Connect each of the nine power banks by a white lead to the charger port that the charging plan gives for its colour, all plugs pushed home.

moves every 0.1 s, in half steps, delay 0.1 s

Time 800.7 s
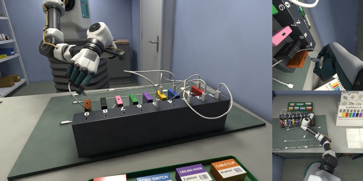C523 R451548364451584475526486404000t517537605i519556608m506545563r490543556l478542551e402525443

hold
R501496504497500507500
R502498502495500515500
R506498503492502523500
R507498503489502528500
R509498504487500534500
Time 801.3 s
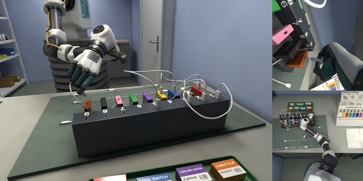C523 R452548364442576472527486405000t517537605i519556608m506545563r490543556l478542551e409526446

R509500504487500536500
R509500504487502536500
R507502503487502536500
R507504503488500532500
R505508505491500527500
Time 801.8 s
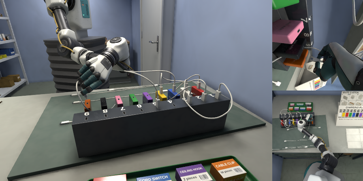C523 R453548364421552466530485406000t517537605i519556608m506545563r490543556l478542551e421526452

R503510505494500519500
R501508504495500513500
hold
R500500502
R498496502
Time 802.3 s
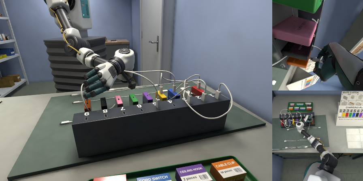C523 R454550365415539464532485407000t517537605i519556608m506545563r490543556l478542551e425525453

hold
hold
R498496502
R496496501
R496498501
hold
